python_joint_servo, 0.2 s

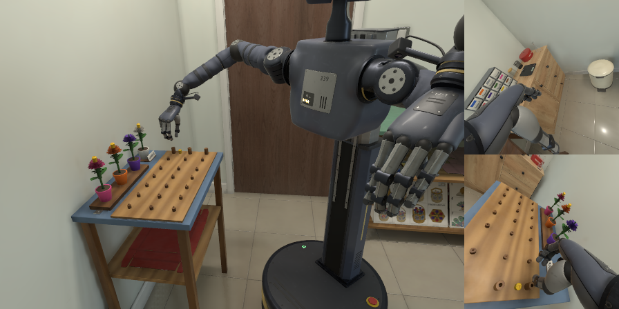R joints 55 101 -85 87 141 -39 -70, 388 -586 107, 4 1 -100, 90 44 4, 25, tips 15 26 124, 24 67 125, 6 67 125, -10 40 66, -22 39 59. L joints 18 74 23 117 78 -100 20, 423 440 360, 0 0 -100, -100 0 0, 96, tips 15 12 123, 21 -106 124, 4 -106 125, -13 -107 122, -28 -104 102. Torso joints 674. Base. Camera 803 623 588, -46 -78 -43, -85 53 -5
right.servo_j([0.967, 1.765, -1.477, 1.519, 2.460, -0.673, -1.226])
right.gripper.move(0.025)
right.move_thumb(0.015, 0.026, 0.124)
right.move_index(0.024, 0.067, 0.125)
right.move_middle(0.006, 0.067, 0.125)
right.move_ring(-0.010, 0.040, 0.066)
right.move_little(-0.022, 0.039, 0.059)
left.servo_j([0.309, 1.289, 0.407, 2.049, 1.359, -1.742, 0.357])
left.gripper.move(0.096)
left.move_thumb(0.015, 0.012, 0.123)
left.move_index(0.021, -0.106, 0.124)
left.move_middle(0.004, -0.106, 0.125)
left.move_ring(-0.013, -0.107, 0.122)
left.move_little(-0.028, -0.104, 0.102)
torso.move(0.674)
base.move(0.000, 0.000, 0.000)

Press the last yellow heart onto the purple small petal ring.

right.servo_j([0.998, 1.758, -1.579, 1.437, 2.603, -0.768, -1.495])
right.move_ring(-0.010, 0.040, 0.065)
right.move_little(-0.021, 0.039, 0.060)
left.servo_j([0.309, 1.288, 0.406, 2.048, 1.358, -1.741, 0.356])
